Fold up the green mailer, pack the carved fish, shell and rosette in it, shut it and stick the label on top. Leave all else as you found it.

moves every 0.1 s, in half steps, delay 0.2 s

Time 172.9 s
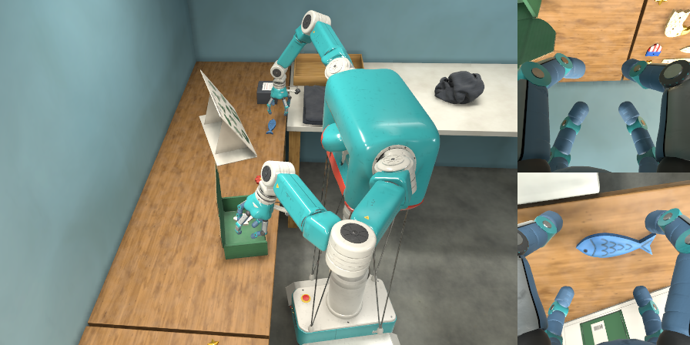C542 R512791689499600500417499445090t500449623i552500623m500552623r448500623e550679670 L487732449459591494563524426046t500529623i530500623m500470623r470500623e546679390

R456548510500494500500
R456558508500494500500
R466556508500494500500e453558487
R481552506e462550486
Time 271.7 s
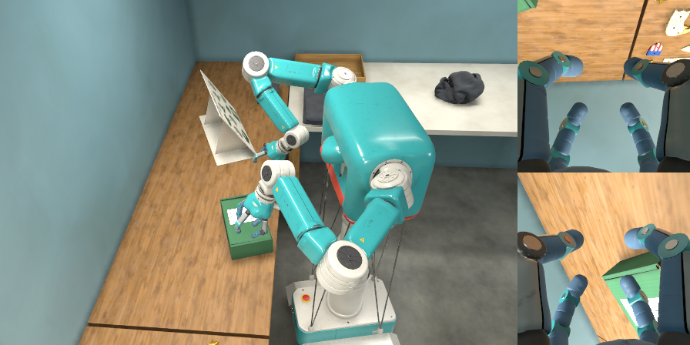C542 R495771567441576526515542411049t500469623i532500624m500531623r469500624e491685597 L486732449459591494563524426049t500531623i532500623m500469623r469500623e543697391

L502498499500498500500
hold
hold
hold
L501496502
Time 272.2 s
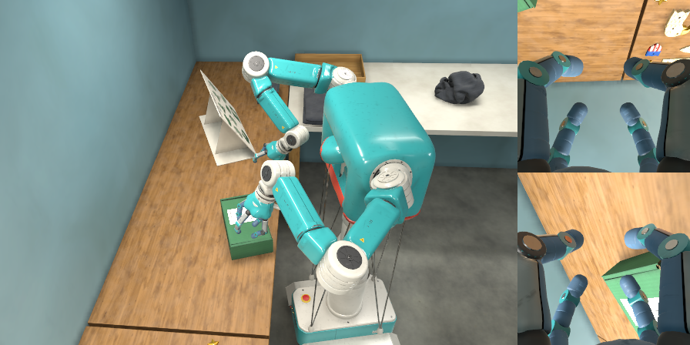C542 R495771567441576526515542411049t500469623i532500624m500531623r469500624e491685597 L486732449459591494564524427049t500531623i532500623m500469623r469500623e543697391

done
